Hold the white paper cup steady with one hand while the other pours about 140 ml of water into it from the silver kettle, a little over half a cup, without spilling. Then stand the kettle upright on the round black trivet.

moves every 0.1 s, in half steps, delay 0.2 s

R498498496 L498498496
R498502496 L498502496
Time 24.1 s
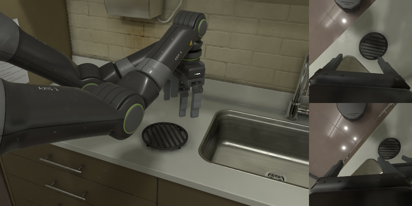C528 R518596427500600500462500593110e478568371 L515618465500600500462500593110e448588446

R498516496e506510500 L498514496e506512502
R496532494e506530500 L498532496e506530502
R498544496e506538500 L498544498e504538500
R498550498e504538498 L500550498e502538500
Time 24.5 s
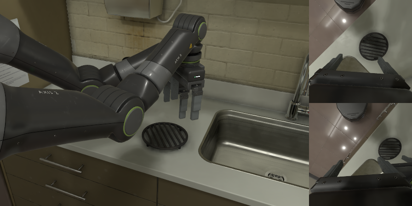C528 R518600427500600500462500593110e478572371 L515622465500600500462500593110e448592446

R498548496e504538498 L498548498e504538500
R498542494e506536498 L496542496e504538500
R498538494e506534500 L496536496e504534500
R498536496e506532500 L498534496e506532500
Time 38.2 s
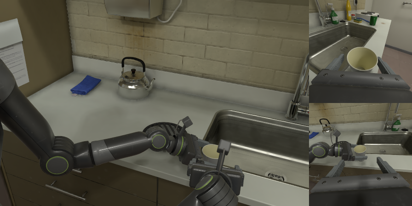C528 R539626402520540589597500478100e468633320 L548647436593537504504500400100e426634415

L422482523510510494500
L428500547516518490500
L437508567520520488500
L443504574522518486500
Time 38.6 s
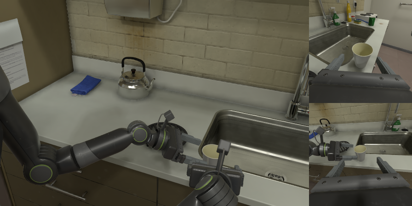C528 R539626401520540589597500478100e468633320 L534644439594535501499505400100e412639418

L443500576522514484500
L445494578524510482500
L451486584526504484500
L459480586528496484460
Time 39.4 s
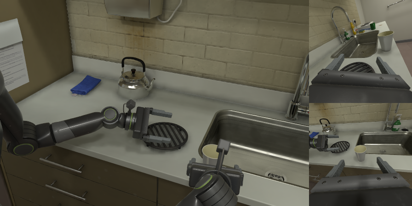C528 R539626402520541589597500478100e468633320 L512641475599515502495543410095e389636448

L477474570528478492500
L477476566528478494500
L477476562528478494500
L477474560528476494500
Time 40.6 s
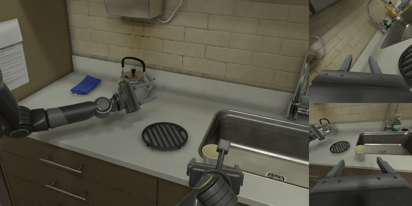C528 R539626402521541589597500478100e468633320 L495624520583484553538586466050e383630459

L462470556522470502500
L461470558520468504500
L459474562514468506500
R498500498 L457478564510468508500
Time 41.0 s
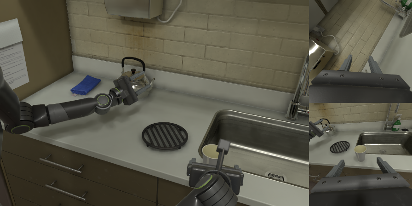C528 R539626402521541589597500478100e468633320 L488618531572476565541590487050e383627463

R500506508 L455482568508466510500
R504516518 L457488570502466512500
R508526532 L457494572496468514500
R510534544 L457500570492470516500
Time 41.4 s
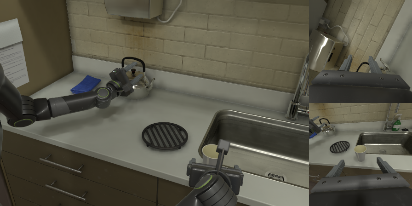C528 R539627403520541589597500478100e468633322 L479614547555476580536593504050e384623468

R510544554 L457506568488470516500
R512550556 L459508562484472518500
R512546550 L462508552484478518500
R508538540 L466508542484482516500
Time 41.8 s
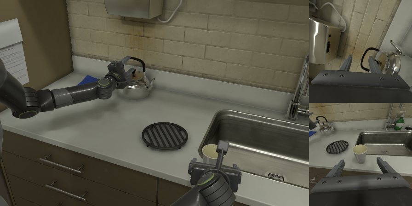C528 R542638416520541589597500478100e469630330 L468616565536490593521598502050e386618474

R504526526 L474506528488486512500
R502516516 L482502516492490508500
R500506506
L496496498
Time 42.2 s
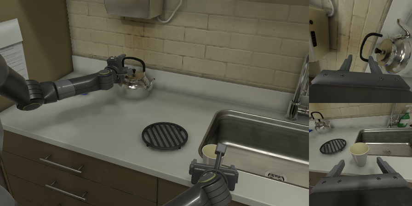C528 R544645423520540589597500478100e471627334 L463618572526502597512599495050e388614477

hold
hold
hold
hold
L500496496
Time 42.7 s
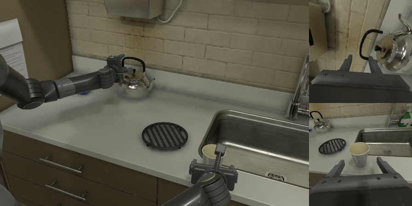C528 R544645424520541589597500478100e471627335 L463618572526502597512599494050e388614478

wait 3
R500502506 L502496504
R502508516 L504496514
R504512526 L508498526
R504514532 L510498532
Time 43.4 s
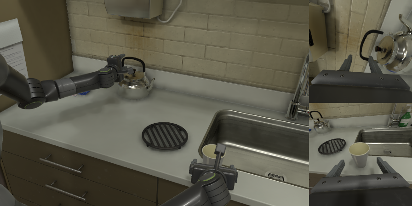C528 R544646426520541589597500478100e472626336 L463618574526502597512599495050e389613478

R504514536 L510496536
R504516536500500500475 L508496536500500500493
R506514534 L508496534
R506512530 L508498530
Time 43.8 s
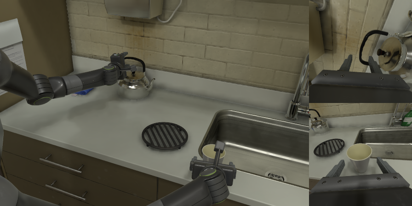C528 R546650434520541589597500478100e475621341 L466618583525502597512599495050e397610480

R504508522 L506498520
R502506514 L502496512
R498500506 L498494504
hold
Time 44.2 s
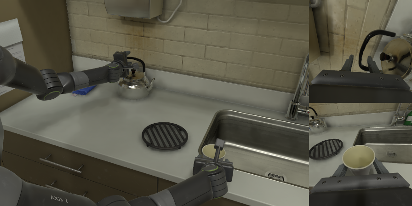C528 R548653440520541589597500478075e480616346 L468619589526502597512599494043e404606482

hold
R498496496500500500479 L496496494500500500460
L498496496500500500460
R498496496 L498496496500500500460
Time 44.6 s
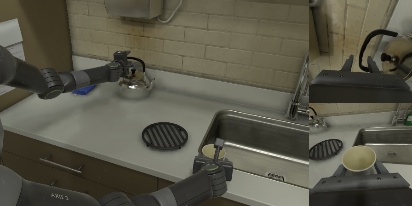C528 R547653440520541589597500478075e480615346 L468618589526503597512599494043e404606482

hold
hold
L498494494500500500470
hold
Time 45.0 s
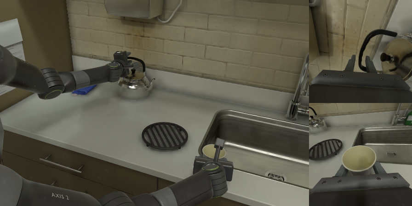C528 R547653440520541589597500478062e480615346 L468619589526503597512599494016e404606482

hold
L498492496
L498480496
L498464496
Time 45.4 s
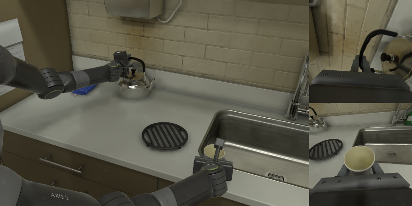C528 R547653440520541589597500478057e480615346 L468618589526503597512599494009e404606482

R496498494500500500497 L496452496
L498452492
L498464492
L498476494
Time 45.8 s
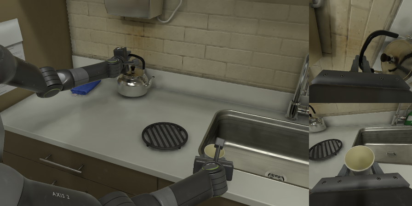C528 R548653441521541589597500477055e480616346 L468613589526504597511599493009e401605484

hold
R496496496
hold
hold
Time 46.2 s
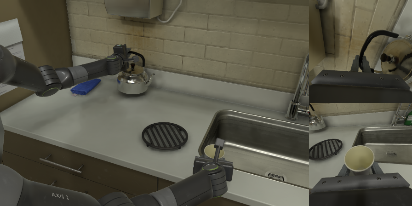C528 R548653441521541589597500477055e480616346 L468611590526503597511599494009e401604484

hold
L498490492
R494494494 L496488490
hold
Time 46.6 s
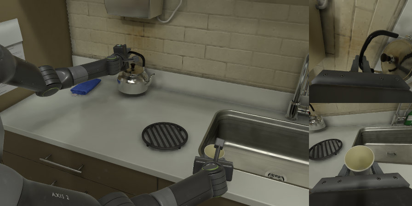C528 R548653441521541589597500477055e480616346 L468611589526503597511599494009e401604484

R494494494
hold
hold
L504488484500502498500
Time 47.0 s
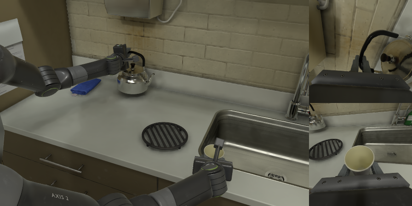C528 R547653440520541589597500477055e479616345 L468611589526503597511599494009e400605484

L512482472502504498500
L522478460502508496500
L528474450500512496500
L535470438500514498500
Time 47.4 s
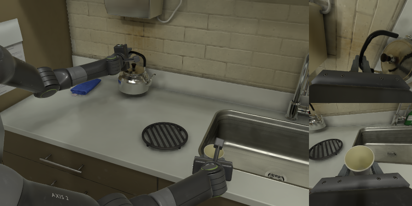C528 R547653440520541589597500478055e479616345 L471609585529503596511599494009e398606483

L541470430502516500500
L549476416504520498500
L551486406502522498500
L555490402500520498500
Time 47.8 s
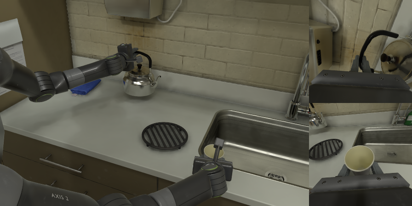C528 R547653440520541589597500477055e479616345 L480605570541502591510599493009e395610480

L555490400502520498500
L557490400502520498500
L557492400502520498500
L557490400500520496500
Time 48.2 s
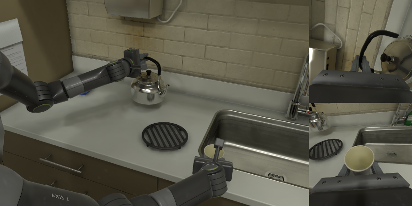C528 R547653440520541589597500477055e479616345 L493605549554502584508599492009e397618473

L557492400500518498500
L557490400500518498500
L557490400500520498500
L557490400502520498500
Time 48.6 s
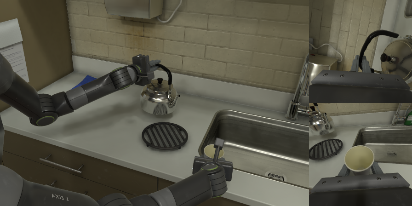C528 R547653440520541589597500477055e479616346 L506604527565502576507599491009e403625463

L557490400502518498500
L557490400502518498500
L557490400502518500500
L555490400504518500500
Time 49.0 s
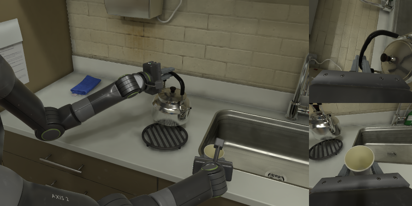C528 R547653440520541589597500477055e479616346 L519604506575501566506599491009e412630450

L553486400506516500500
L549484404508516502500
L547484410510514504500
L537482426514512504500
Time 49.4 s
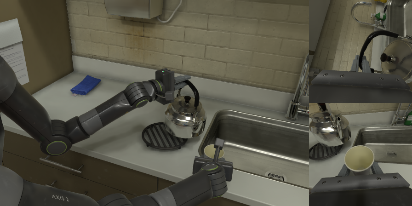C528 R547653440520541589597500477055e479616346 L532603484583500556503600495009e422633435

L525482442518508504500
L512484462518504506500
L506484474518502506500
L502484480518500504500
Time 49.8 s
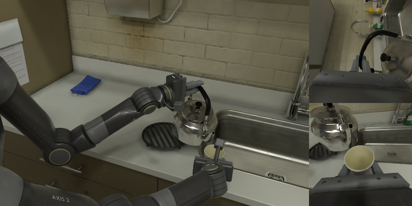C528 R547653440520541589597500477055e479616346 L539600472586498551498600507009e427632426

L502486482516500502500
L502488484512500502500
L500490488508500502500
L498492492
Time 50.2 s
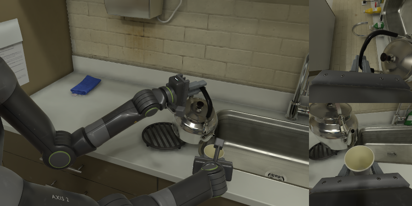C528 R547653440520541589597500477055e479616346 L540599468586495551495598519009e428632423

L498492496502500500500
hold
hold
hold
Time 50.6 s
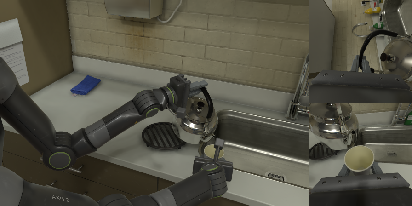C528 R547653440520541589597500477055e479616346 L540598468586495551494598520009e428632422

L496492496504500500500
L496492494
L496492492504500500500
L498492490506500502500
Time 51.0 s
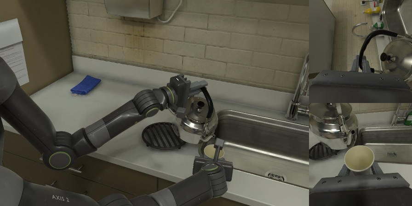C528 R547653440520541589597500477055e479616346 L540598468586495551494598521009e428632422

L498492486510500502500
L498490484512500504500
L498492482514500504500
L500490480516500504500
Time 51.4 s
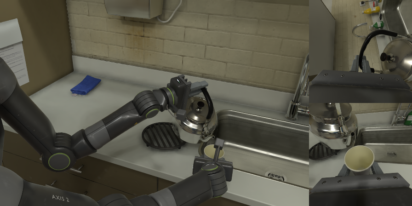C528 R547653440520541589597500477055e479616346 L540598466586494550491596526009e428632420

L500492480516500504500
L500492480514500504500
L500494480514500504500
L500492482514500504500
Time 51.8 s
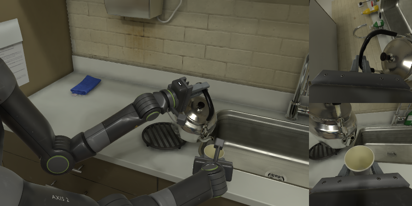C528 R547653440520541589597500477055e479616346 L541597462586492550487592537009e428632416

L502492484514502504500
L502492486510502502500
L500492490508500502500
L498492492
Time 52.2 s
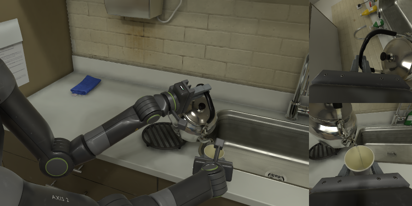C528 R547653440520541589597500477055e479616346 L542597459587491549486589543009e429632414

hold
hold
L496492498504500500500
hold
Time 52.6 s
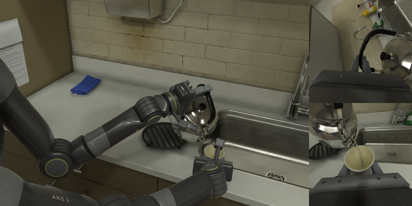C528 R547653440520541589597500477055e479616346 L542597458587491549485589544009e429632413

hold
hold
hold
L496496500
